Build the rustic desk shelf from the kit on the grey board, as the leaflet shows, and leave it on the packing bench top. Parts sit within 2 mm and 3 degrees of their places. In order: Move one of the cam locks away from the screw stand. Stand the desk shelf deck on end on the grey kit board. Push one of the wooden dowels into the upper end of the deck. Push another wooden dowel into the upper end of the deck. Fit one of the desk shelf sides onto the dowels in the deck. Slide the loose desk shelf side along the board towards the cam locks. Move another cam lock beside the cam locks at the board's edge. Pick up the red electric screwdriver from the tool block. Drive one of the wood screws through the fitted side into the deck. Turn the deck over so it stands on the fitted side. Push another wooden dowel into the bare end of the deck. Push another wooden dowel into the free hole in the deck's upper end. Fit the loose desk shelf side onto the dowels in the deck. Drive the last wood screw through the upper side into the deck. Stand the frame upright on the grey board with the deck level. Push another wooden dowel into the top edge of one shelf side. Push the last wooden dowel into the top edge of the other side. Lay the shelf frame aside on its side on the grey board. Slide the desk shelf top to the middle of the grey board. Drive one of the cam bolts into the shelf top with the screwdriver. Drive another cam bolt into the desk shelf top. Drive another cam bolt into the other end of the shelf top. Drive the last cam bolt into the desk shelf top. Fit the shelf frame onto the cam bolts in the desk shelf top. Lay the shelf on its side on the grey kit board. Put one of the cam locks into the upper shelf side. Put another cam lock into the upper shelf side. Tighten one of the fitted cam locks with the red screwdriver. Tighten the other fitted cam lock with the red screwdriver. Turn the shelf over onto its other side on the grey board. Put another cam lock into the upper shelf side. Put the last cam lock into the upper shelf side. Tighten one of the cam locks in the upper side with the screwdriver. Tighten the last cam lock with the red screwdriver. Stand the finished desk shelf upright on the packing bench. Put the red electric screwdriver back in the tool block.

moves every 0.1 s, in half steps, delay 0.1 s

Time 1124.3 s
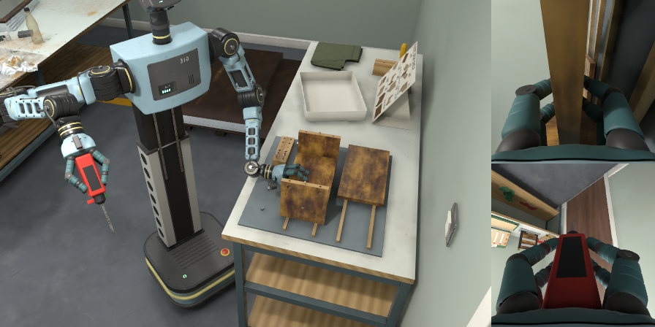C541 R389693456537567436587500550035t518473629i519524630m481525630r481475630e313682537 L548799568595500469500600500009t519509630i519484630m481485630r481509630e496746641

Ri504455470m505456473r504545470 L500498526500490500500 B496510478
Ri504455470m505456473r504545470 L500498524500490500500 B496510479
Ri504455470m505456473r504545470 L500498524500490500500 B496509480
Ri504455470m505456473r504545470 L500498524500492500500 B497509481
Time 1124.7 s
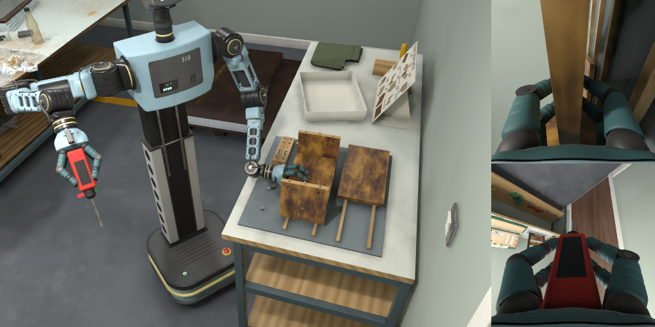C541 R382693462533567434590500545035t518473629i519524630m481525630r481475630e311682547 L547799568595500469500600501009t519509630i519484630m481485630r481509630e499747640

Ri504455470m505456473r504545470 L498498522500492500500 B497509483
Ri504455470m505456473r504545470 L498498522500492500500 B497508484
Ri504455470m505456473r504545470 L500498520498492500500 B497507485
Ri504455470m505456473r504545470 L500498520498494500500 B498506486
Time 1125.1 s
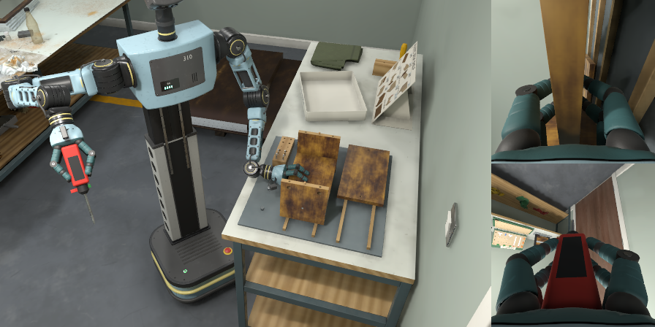C541 R377693466530567432592500540035t518473629i519524630m481525630r481475630e310682555 L547799568595500470500600501009t519509630i519484630m481485630r481509630e501747640

Ri504455470m505456474r504545470 L499498516500494500500 B498506488
Ri504455470m505456474r504545470 L499498514 B498505490
Ri504455470m505456473r504545470 L499498512500496500500 B498505491
Ri504455470m505456473r504545470 L499498512 B498504492
